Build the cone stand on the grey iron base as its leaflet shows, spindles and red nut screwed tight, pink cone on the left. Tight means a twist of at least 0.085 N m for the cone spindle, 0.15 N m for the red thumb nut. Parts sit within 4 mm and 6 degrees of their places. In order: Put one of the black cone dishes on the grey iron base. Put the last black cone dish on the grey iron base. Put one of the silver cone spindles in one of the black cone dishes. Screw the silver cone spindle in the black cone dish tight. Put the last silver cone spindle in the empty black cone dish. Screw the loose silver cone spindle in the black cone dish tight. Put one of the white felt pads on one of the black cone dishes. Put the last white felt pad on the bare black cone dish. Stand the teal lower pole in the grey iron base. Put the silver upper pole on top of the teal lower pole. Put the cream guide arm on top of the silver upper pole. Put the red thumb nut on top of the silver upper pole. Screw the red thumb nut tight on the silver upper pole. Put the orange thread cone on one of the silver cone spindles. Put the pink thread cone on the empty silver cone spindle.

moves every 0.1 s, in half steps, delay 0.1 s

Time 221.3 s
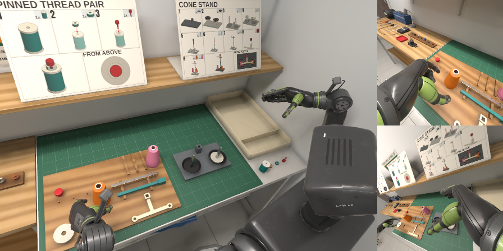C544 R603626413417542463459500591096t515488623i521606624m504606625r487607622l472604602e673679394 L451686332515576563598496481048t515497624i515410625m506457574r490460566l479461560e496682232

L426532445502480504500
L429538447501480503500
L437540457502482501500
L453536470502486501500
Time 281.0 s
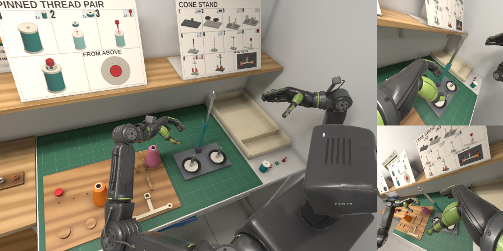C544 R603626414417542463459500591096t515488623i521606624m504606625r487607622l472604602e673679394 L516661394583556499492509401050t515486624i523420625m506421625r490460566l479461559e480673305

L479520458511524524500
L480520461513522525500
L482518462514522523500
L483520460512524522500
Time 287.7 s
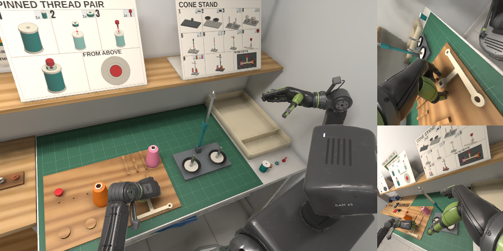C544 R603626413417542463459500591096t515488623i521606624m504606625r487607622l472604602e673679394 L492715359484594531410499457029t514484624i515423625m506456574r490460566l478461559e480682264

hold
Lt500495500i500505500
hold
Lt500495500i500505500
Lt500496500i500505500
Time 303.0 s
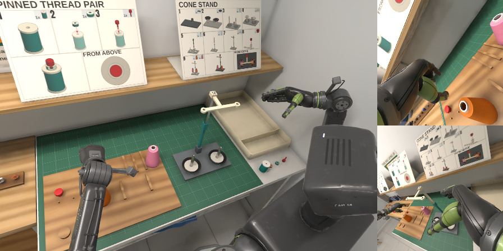C544 R603626413417542463459500591096t515488623i521606624m504606625r487607622l472604602e673679395 L441679367467593517523525406032t515486624i515421625m507457574r490459566l479460559e469657263

L446524480492470483500
L447524483495470482500
L445524481496468483500
L444524483496468483500
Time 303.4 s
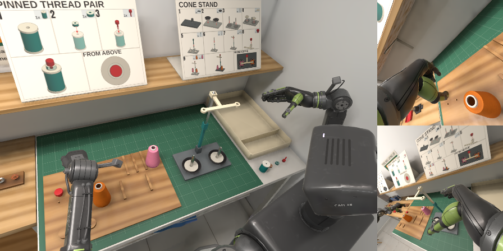C544 R603626413417542463459500591096t515488623i521606624m504606625r487607622l472604602e673679395 L430686362478598505547515413032t515486624i515421625m507457574r490459566l479460559e469659267

L443526482498470482500e498498525
L443528482499470483500
L441530481500468486500
L450530485502472489500
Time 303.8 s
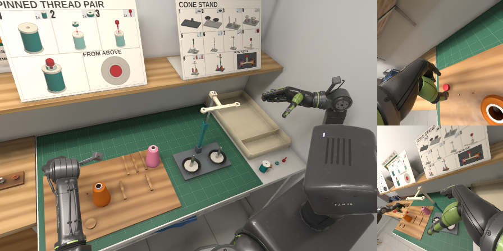C544 R603626413417542463459500591096t515488623i521606624m504606625r487607622l472604602e673679394 L417692358492600500568505427032t515486624i515421625m507457574r490459566l479460559e468659273

L464528489503478492500
L478526490502482494500
L487524494502486497500
L495516497500492500500
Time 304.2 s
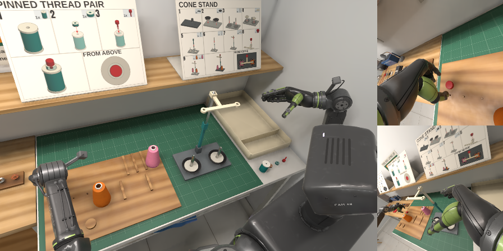C544 R603626413417542463459500591096t515488623i521606624m504606625r487607622l472604602e673679394 L409699356501600500580500441032t515486624i515421625m507457574r490459566l479460559e469661278

hold
hold
hold
hold
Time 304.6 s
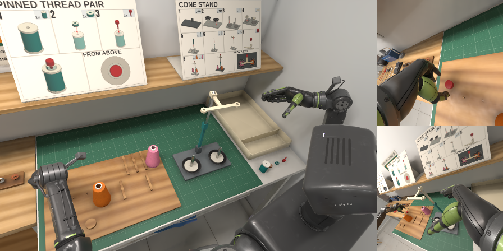C544 R603626413417542463459500591096t515488623i521606624m504606625r487607622l472604602e673679394 L408702356501600500582500443032t515486624i515421625m507457574r490459566l479460559e469662278

hold
L502496501
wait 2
L503500499t500501500i500499500
L502510501t500502500i500498500
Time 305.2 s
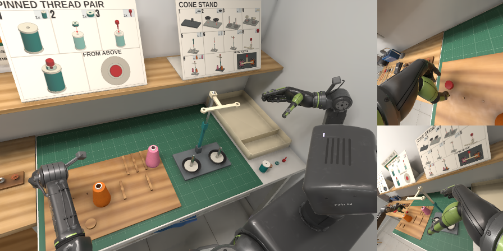C544 R603626413417542463459500591096t515488623i521606624m504606625r487607622l472604602e673679394 L408701356501600500582500443032t515486624i515421625m507457574r490459566l479460559e469661278

L502520501
L502530501
L501534503
L502530501
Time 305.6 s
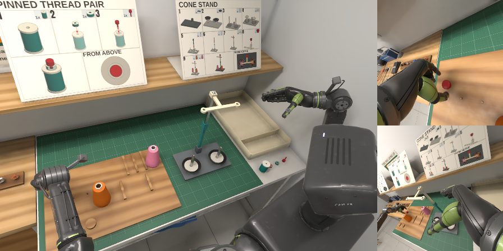C544 R603626413417542463459500591096t515488623i521606624m504606625r487607622l472604602e673679394 L408707357501600500582500443034t515487624i515419625m507457574r490459566l479460559e470663279

L503522499
L501516498
L501512498
hold
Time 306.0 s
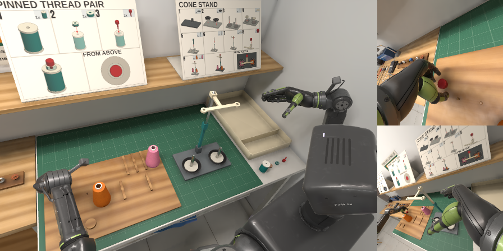C544 R603626413417542463459500591096t515488623i521606624m504606625r487607622l472604602e673679394 L408712357501600500582500443034t515487624i515419625m507457574r490459566l479460559e471665280

hold
hold
L502500497
L502502497501502503500
hold
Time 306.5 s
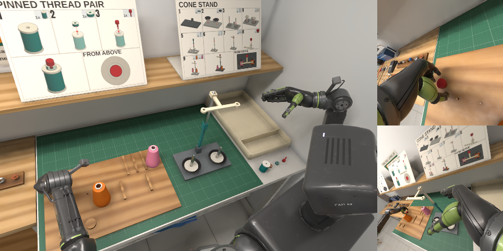C544 R603626413417542463459500591096t515488623i521606624m504606625r487607622l472604602e673679394 L408713357501600500582500443034t515487624i515419625m507457574r490459566l479460559e471666280

hold
hold
Lt500487500i500512500
hold
Lt500488500i500512500
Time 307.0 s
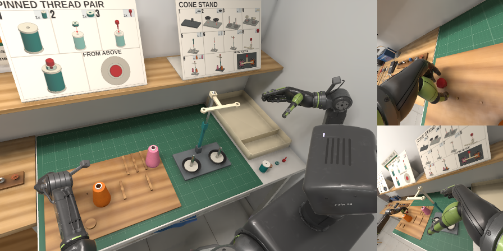C544 R603626413417542463459500591096t515488623i521606624m504606625r487607622l472604602e673679394 L408713357499600501582501443031t515485624i515421625m507457574r490459566l479460559e471666279

Lt500490500i501513500
Lt500491500i500508500
Lt500501500i500503499
Lt501495498i501507497m500500499r500500499l500500499
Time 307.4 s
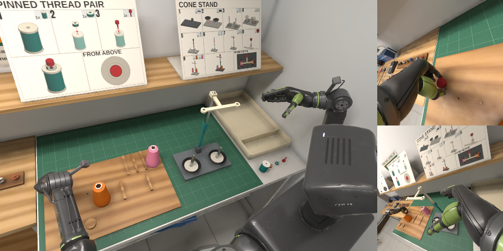C544 R603626413417542463459500591096t515488623i521606624m504606625r487607622l472604602e673679394 L408713357499600501582501443014t515474625i515433627m507457574r490459566l479460559e471666279

Lt501490497i502513496m500500497r500500497l500500497
Lt501486496i502513496
Lt501484496i502514496m500500497r500500497
Lm500500497r500500497l501499498
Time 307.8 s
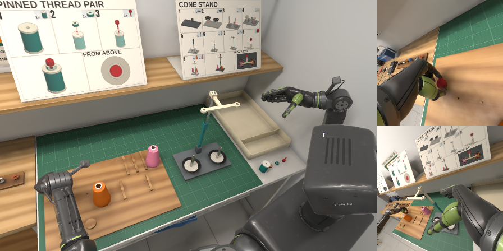C544 R603626413417542463459500591096t515488623i521606624m504606625r487607622l472604602e673679394 L408713357499600501582501443013t515474624i515435625m507456571r490459563l479460557e471666279

Lm500500497l501499498
Lm500500497r500500497l500499498
L501492498
L501480498t502485496m500500497r500499497l500500498
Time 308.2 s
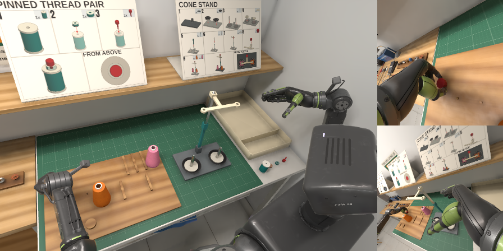C544 R603626413417542463459500591096t515488623i521606624m504606625r487607622l472604602e673679394 L408713357499600501582501443013t515474624i515435625m507456568r490459560l479459555e471666279

L503468499
L508458503500504500500m500500497l500499498
L519452507500508500500m500499498r499499498l500499498
L534444514500510500500
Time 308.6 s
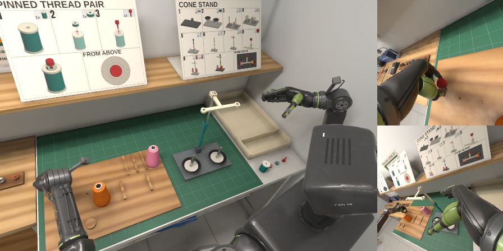C544 R603626413417542463459500591096t515488623i521606624m504606625r487607622l472604602e673679394 L409708357500600501581501442013t515474624i515435625m507456565r490459557l479459552e470664278

L547438523500512500500
L560434532500514500500
L568436534500516500500e494480506
L573436535500516500500
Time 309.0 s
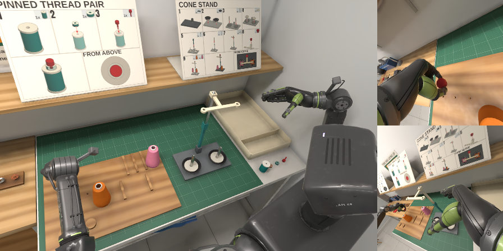C544 R603626413417542463459500591096t515488623i521606624m504606625r487607622l472604602e673679394 L418695362499600501576501435013t515474624i515435625m507455563r490458556l478458551e469661278

L575438534501516498500
L576442537501516498500
L576442537498516499500
L578442538498516499500
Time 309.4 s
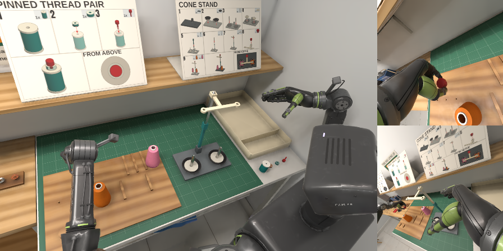C544 R603626413417542463459500591096t515488623i521606624m504606625r487607622l472604602e673679394 L435682370499600501567502426013t515474624i515435625m507455563r490458556l478458551e468658281

L578444538500516500500
L577444535500516500500
L577444535501514498500
L577444535501514498500
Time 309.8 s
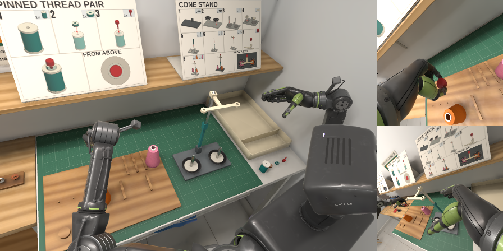C544 R603626413417542463459500591096t515488623i521606624m504606625r487607622l472604602e673679394 L452669379499600501557501418013t515474624i515435625m507455563r490458556l478458551e469655290

L577446535500516500500e508474550
L577446535500516500500e510468554
L579444537500514500500
L580444535500514500500
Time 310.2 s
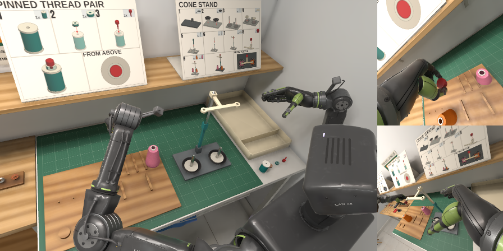C544 R603626413417542463459500591096t515488623i521606624m504606625r487607622l472604602e673679394 L469658388500600501548501412013t515474624i515435625m507455563r490458556l478458551e470649302

L578444534501516498500
L575446534501514498500
L575446534500514500500
L578446534500514500500
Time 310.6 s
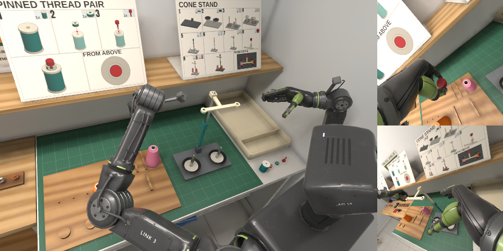C544 R603626413417542463459500591096t515488623i521606624m504606625r487607622l472604602e673679394 L487646396500600501538501407013t515474624i515435625m507455563r490458556l478458551e475643315

L578446534500514500500
L578446534502514501500
L578446534502514501500
L578446534501514498500e545444541
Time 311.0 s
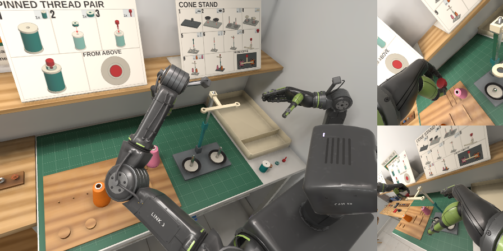C544 R603626414417542463459500591096t515488623i521606624m504606625r487607622l472604602e673679394 L504634404500600501527501404013t515474624i515435625m507455563r490458556l478458551e484634327

L578446534501514498500e542424527
L577446533502514501500e543414518
L577448533502514501500e552426519
L578452534503512499500e564444530
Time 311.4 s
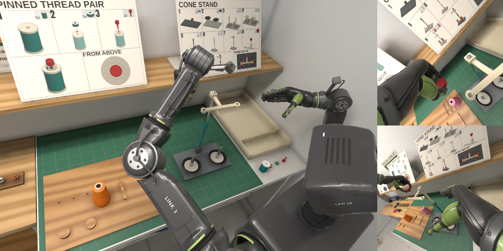C544 R603626413417542463459500591096t515488623i521606624m504606625r487607622l472604602e673679394 L522623413500600501516501401013t515474624i515435625m507455563r490458556l478458551e494618334

L572460532501512498500t500485496m499500499r500499500
L558472525501510498500
L541488517503508499500e535480513
L527502510503506499500e517484504
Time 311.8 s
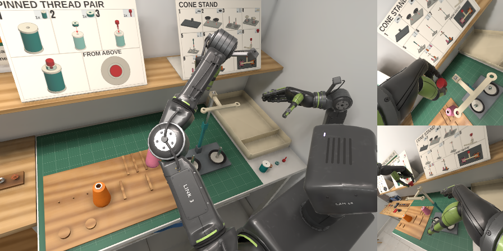C544 R604626414417542463459500591096t515488623i521606624m504606625r487607622l472604602e673679395 L538614420500600501507501400013t515474624i515435625m506455563r490458556l478458551e508608340

L514506504
hold
hold
L500498496
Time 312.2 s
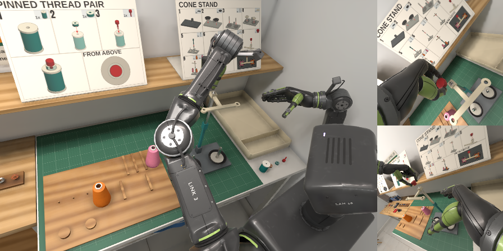C544 R603626413417542463459500591096t515488623i521606624m504606625r487607622l472604602e673679395 L542615422501600502505502400013t514474624i515435625m506455562r490457556l478458551e510607341

hold
L500500496
L504502498
L508502498e507490500
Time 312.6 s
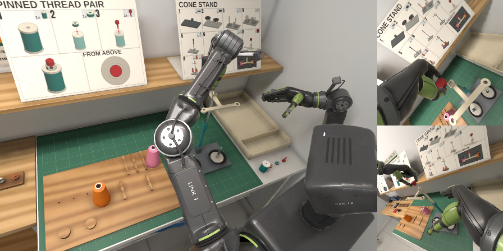C544 R603626413417542463459500591096t515488623i521606624m504606625r487607622l472604602e673679395 L542615422501600502505502400013t514474624i515435625m506455562r490457556l478458551e510607341

L513502499e507486497
L511502498500500500500e506488499
L509502497e506492499
L503502495e503494499
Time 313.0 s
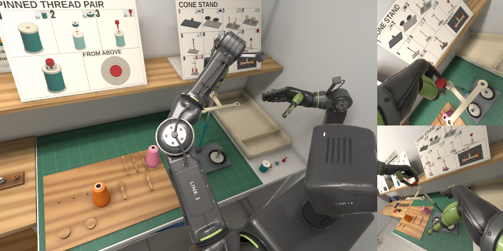C544 R603626413417542463459500591096t515488623i521606624m504606625r487607622l472604602e673679394 L545616423501600502505502400013t514474624i515435625m506455562r490457556l478458551e511605340

L500506496e499494497
L499506497
hold
hold
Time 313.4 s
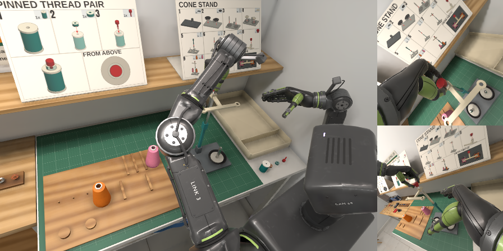C544 R603626413417542463459500591096t515488623i521606624m504606625r487607622l472604602e673679395 L545618423501600502505502400013t514474624i515435625m506455562r490457556l478458551e510604339

hold
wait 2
L497500493
Lt502485496
hold
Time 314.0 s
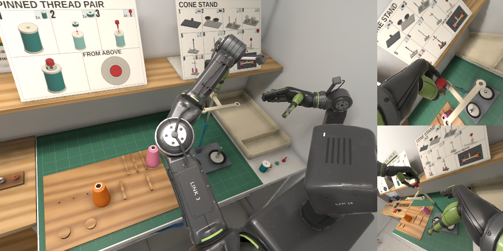C544 R603626413417542463459500591096t515488623i521606624m504606625r487607622l472604602e673679395 L545618422501600502505502400013t514474624i515435625m506455562r490457556l478458551e510604339

hold
hold
hold
L500500496
L500502496
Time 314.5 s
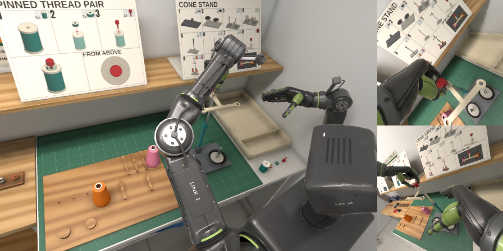C544 R603626413417542463459500591096t515488623i521606624m504606625r487607622l472604602e673679395 L545618422501600502505502400013t515474624i515435625m506455562r490457556l478458551e509604339

L499504497
L499502497
L498502496
L498502496
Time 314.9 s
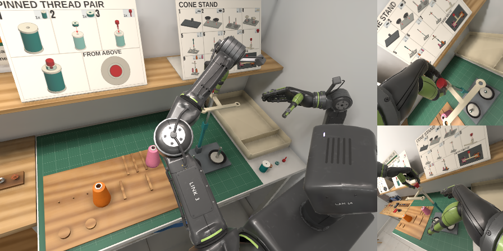C544 R603626413417542463459500591096t515488623i521606624m504606625r487607622l472604602e673679395 L545619422501600502505502400013t515474624i515435625m506455562r490457556l478458551e509605339

L499502497
L500502496
L500502496
L498502496
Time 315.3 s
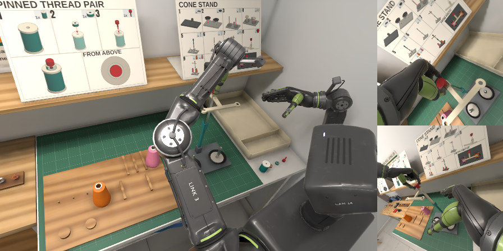C544 R603626413417542463459500591096t515488623i521606624m504606625r487607622l472604602e673679395 L545620422501600502505502400013t515474624i515435625m506455562r490457556l478458551e509605339

L499504497
L499498497
hold
hold
hold
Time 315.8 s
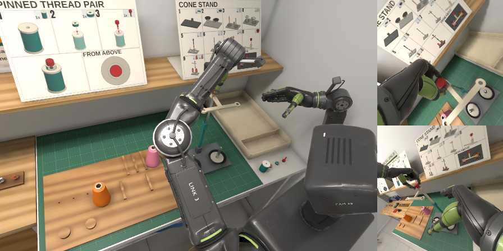C544 R603626414417542463459500591096t515488623i521606624m504606625r487607622l472604602e673679395 L545620422501600502505502400013t515474624i515435625m506455562r490457556l478458551e509605339

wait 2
Lt501490497i502510497m500500501r500500501l500500501
Lt500503500i500497500m500500502r500501502
Lt500505500i500495500m500500503l500501502
Lr500501502l501501502
Lm500500502r500500502
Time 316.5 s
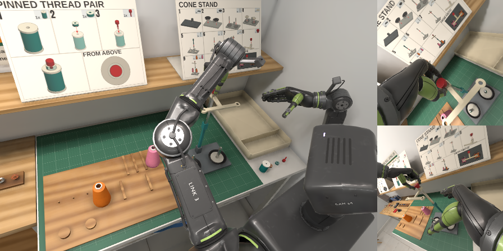C544 R603626413417542463459500591096t515488623i521606624m504606625r487607622l472604602e673679395 L545620422501600502505502400018t515477624i515431625m506455565r490458558l478459553e509605339

Lm500500502r500500502l501500502
Lt500499500i500501500
Lt500494499i500506499m500500502r500500501
Lt501487498i501513498r500500501
Lt501482496i502518496l500500501
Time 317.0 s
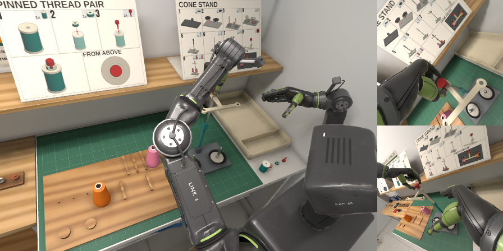C544 R603626413417542463459500591096t515488623i521606624m504606625r487607622l472604602e673679395 L545620422501600502505502400016t515475624i515433625m506456567r490458560l479459555e508606339

Lt498483496i503518495m500500501r500500501
Lt497484496
Lt497483496i504517495
Lt498482496i504518495m500500501
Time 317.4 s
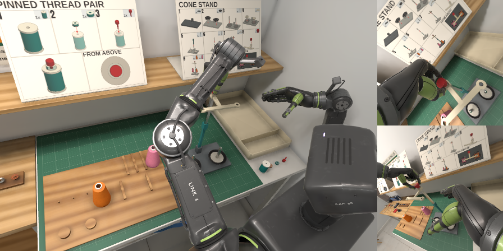C544 R603626413417542463459500591096t515488623i521606624m504606625r487607622l472604602e673679395 L545620422501600502505502400013t512473624i516435625m506456568r490458561l478459556e508605339

Lt499481496i504518494
Lt500480496i503518494
Li502519494
Lt503480497i501519495r500500501
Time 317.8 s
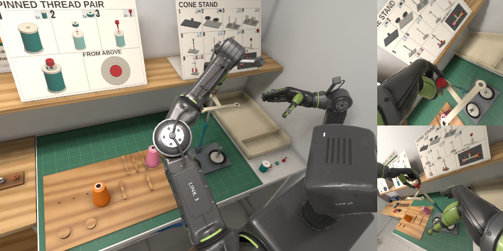C544 R603626413417542463459500591096t515488623i521606624m504606625r487607622l472604602e673679395 L545620422501600502505502400009t504470624i523436625m506456569r490458561l478459556e508605339

Lt505481497
Lt497498501i503503500
Lt497502501i504500500
Lt497503500i504498499
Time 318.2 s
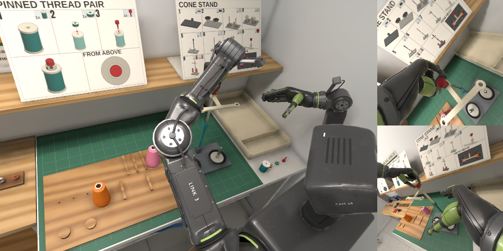C544 R603626413417542463459500591096t515488623i521606624m504606625r487607622l472604602e673679395 L545620422501600502505502400004t499467624i529440626m506456569r490458562l478459556e508605339

Lt500504500i500496500
Lt507507500i494492500
Lt513509500i487492500
Lt515507500i485494500
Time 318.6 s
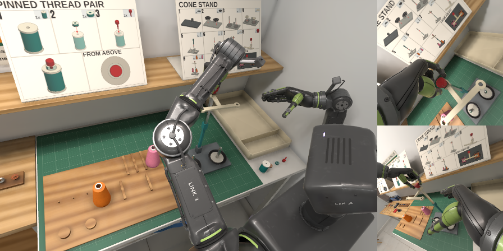C544 R603626414417542463459500591096t515488623i521606624m504606625r487607622l472604602e673679395 L545620422501600502505502400012t501473624i528434626m506456569r490458562l478459556e508605339

Lt511501499i490500499
Lt506491498i496509498
Lt503483497i501517497
Lt502482496i502518496
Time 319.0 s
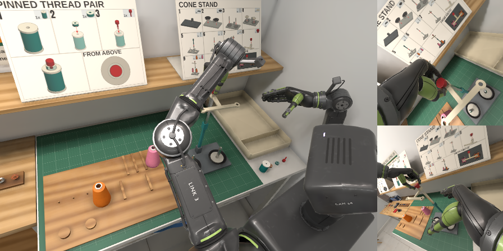C544 R603626413417542463459500591096t515488623i521606624m504606625r487607622l472604602e673679395 L545620422501600502505502400014t514474624i515434625m506456569r490458562l478459556e508605339

Lt498484496i503517495
Lt497484496i503517495
Lt497483496i504517495
Lt498482496i504518494
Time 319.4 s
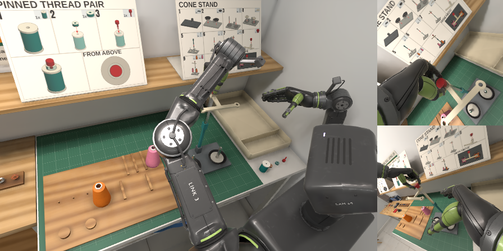C544 R603626413417542463459500591096t515488623i521606624m504606625r487607622l472604602e673679395 L545620422501600502505502400013t511473624i517435625m506456569r490458562l478459556e508605339

Lt499481496i504518494
Lt500480496i502518494
Lt502480497i500518495
Lt504481497i498518494
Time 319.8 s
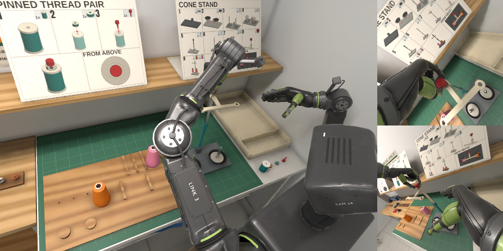C544 R603626413417542463459500591096t515488623i521606624m504606625r487607622l472604602e673679395 L545620422501600502505502400007t503469623i525438625m506456569r490458562l478459556e508605339

Lt506482497
Lt498500501i504500500
Lt496503501i505498500
Lt498505500i503497500
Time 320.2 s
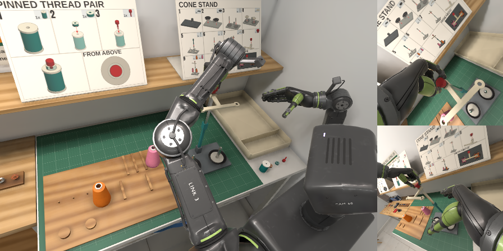C544 R603626413417542463459500591096t515488623i521606624m504606625r487607622l472604602e673679395 L545620422501600502505502400003t498467624i529441625m506456569r490458562l478459556e508605339

Lt504507500i497494500
Lt512508500i490492500
Lt516508500i486493500
Lt513503500i488497500
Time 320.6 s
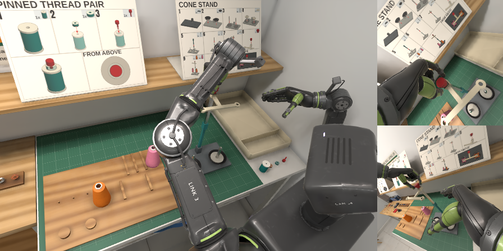C544 R603626414417542463459500591096t515488623i521606624m504606625r487607622l472604602e673679395 L545620422501600502505502400015t505475624i525433625m506456569r490458562l478459556e508606339

Lt507495499i493505499
Lt504486497i499514497
Lt502482496i501518496
Lt498483496i503517496
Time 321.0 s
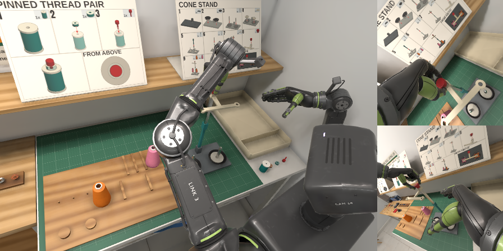C544 R603626413417542463459500591096t515488623i521606624m504606625r487607622l472604602e673679395 L545620422501600502505502400013t514474624i515434625m506456569r490458562l478459556e508605339

Li503517495
Lt497483496i504517495
Lt499482495i504518494
Lt499481496i504518494
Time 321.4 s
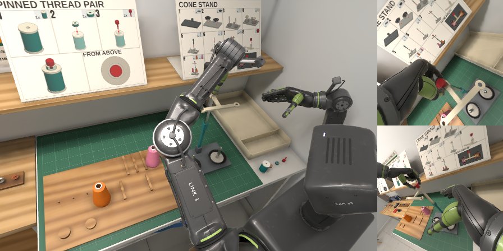C544 R603626413417542463459500591096t515488623i521606624m504606625r487607622l472604602e673679395 L545620422501600502505502400012t510473624i518435626m506456569r490458562l478459556e508605339

Lt500480496i503518494
Lt501480497i501518495
Lt503480497i499518495
Li497518494
